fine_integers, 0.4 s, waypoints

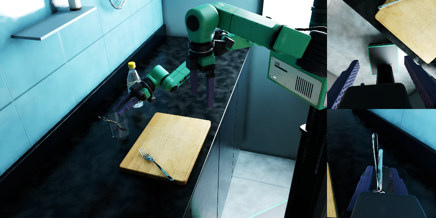R 644 -364 117, 91 24 -34, 26 -97 0, 28. L 464 -11 316, 0 0 -100, 0 -100 0, 80. Camera 861 695 813, -30 -78 -55, -91 40 -7
64435,-36422,11656,-24322,-3234,-17118,2839,46434,-1082,31574,-31398,-3,38,8000

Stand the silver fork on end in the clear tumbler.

61399,-36044,12971,-25319,-4450,-16503,3539,46397,4059,31604,-31408,-4,21,8000
